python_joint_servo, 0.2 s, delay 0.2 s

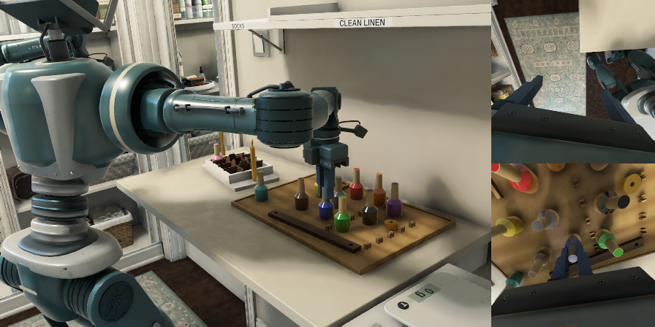R joints 77 100 -84 116 -91 84 48, 308 -475 73, -1 0 -100, -52 -85 1, 15. L joints 145 74 -119 134 -63 98 -162, 290 282 231, 0 0 -100, -64 -77 0, 110. Torso joints 404. Base. Camera -594 -876 483, 78 53 -32, 54 -84 -8
right.servo_j([1.344, 1.739, -1.465, 2.017, -1.587, 1.460, 0.831])
right.gripper.move(0.015)
left.servo_j([2.531, 1.291, -2.078, 2.330, -1.104, 1.713, -2.823])
left.gripper.move(0.110)
torso.move(0.404)
base.move(0.000, 0.000, 0.000)

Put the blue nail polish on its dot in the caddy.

right.servo_j([1.374, 1.734, -1.397, 2.025, -1.551, 1.550, 0.843])
right.gripper.move(0.000)
